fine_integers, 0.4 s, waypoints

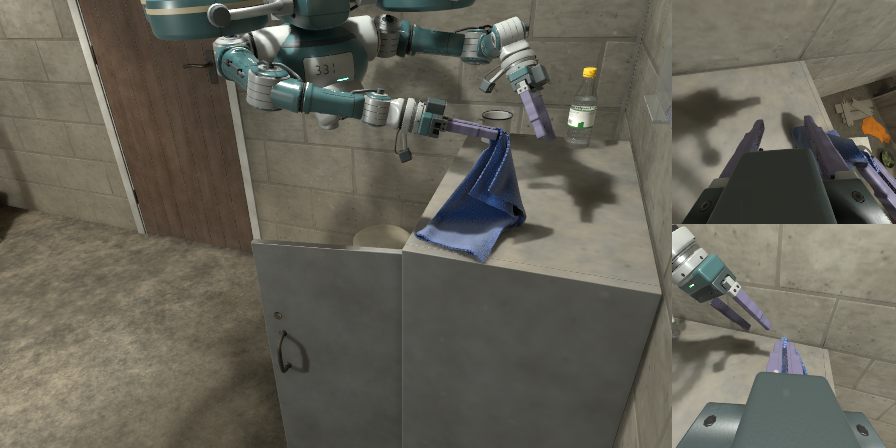R 483 198 1103, 54 82 -21, 84 -55 0, 4. L 488 330 1079, 64 0 -77, 44 -82 37, 59. Camera 1237 -397 1435, -82 29 -49, 36 93 -7
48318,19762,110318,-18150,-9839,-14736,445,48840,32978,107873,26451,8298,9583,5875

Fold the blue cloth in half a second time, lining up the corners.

45553,18610,108768,-18087,-8816,-15823,0,48824,32982,107868,26448,8300,9581,5875
